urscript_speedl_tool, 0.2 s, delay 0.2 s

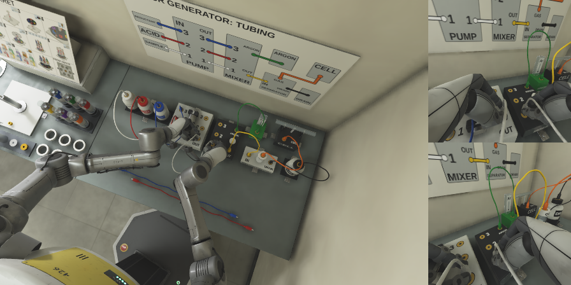R -5 1147 273, -17 82 54, 95 0 31, 1, tips 16 36 134, 19 59 136, 7 49 68, -11 47 60. L -77 1131 303, 54 82 -20, -34 0 -94, 0, tips 16 -38 135, 18 -61 137, 7 -48 67, -11 -47 60. Base. Camera 1231, 0 97 23, 100 0 0

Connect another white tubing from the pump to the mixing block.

speedl(in_tool([-0.019, 0.005, 0.007, 0.02, -0.08, 0.01]), a=5) # right
rq_move(255) # right
set_thumb([0.000, 0.000, 0.000]) # right
set_index([0.000, 0.000, 0.000]) # right
set_middle([0.000, 0.000, 0.000]) # right
set_ring([0.000, 0.000, 0.000]) # right
speedl(in_tool([-0.013, 0.003, 0.019, 0.04, -0.06, 0.03]), a=5) # left
rq_move(255) # left
set_thumb([0.000, 0.000, 0.000]) # left
set_index([0.000, 0.000, 0.000]) # left
set_middle([0.000, 0.000, 0.000]) # left
set_ring([0.000, 0.000, 0.000]) # left
set_base([0.000, 0.000, 0.00])
